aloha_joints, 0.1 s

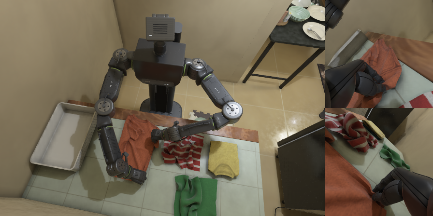R joints 84 9 -97 39 129 -60 -66, 643 -4 876, 0 4 -100, 12 99 4, 0, tips 11 32 105, 18 42 106, 3 42 106, -11 39 103, -24 40 92. L joints 93 42 -108 113 110 -42 -40, 412 43 881, 0 -1 -100, 14 99 -1, 0, tips 13 -32 105, 18 -44 106, 2 -41 105, -11 -38 102, -24 -40 92. Torso joints 674. Base. Camera 750 102 1909, -46 -5 -89, -15 99 2
[1.627, 0.729, -1.890, 1.971, 1.914, -0.734, -0.692, 0.00, 0.013, -0.032, 0.105, 0.018, -0.044, 0.106, 0.002, -0.041, 0.105, -0.011, -0.038, 0.102, -0.024, -0.040, 0.092, 1.466, 0.152, -1.697, 0.672, 2.250, -1.039, -1.159, 0.00, 0.011, 0.032, 0.105, 0.018, 0.042, 0.106, 0.003, 0.042, 0.106, -0.011, 0.039, 0.103, -0.024, 0.040, 0.092, 0.674, 0.000, 0.000, 0.000]

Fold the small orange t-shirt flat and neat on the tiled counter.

[1.671, 0.706, -1.886, 1.980, 1.907, -0.764, -0.626, 0.00, 0.018, -0.072, 0.082, 0.015, -0.022, 0.095, 0.005, -0.032, 0.099, -0.011, -0.038, 0.102, -0.023, -0.040, 0.092, 1.466, 0.182, -1.668, 0.700, 2.267, -1.037, -1.172, 0.00, 0.018, 0.069, 0.082, 0.015, 0.020, 0.094, 0.004, 0.030, 0.099, -0.011, 0.039, 0.102, -0.024, 0.040, 0.092, 0.674, 0.000, 0.000, 0.000]
